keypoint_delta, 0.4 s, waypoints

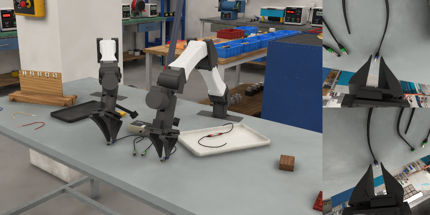R -174 546 1291, -9 81 -57, 81 -28 -52, 24. L 16 546 1157, -16 93 -33, 88 -2 -48, 24. Camera 564, 0 31 95, 100 -1 0

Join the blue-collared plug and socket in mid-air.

R500500500509497495491503506 L500504500493500507512500496
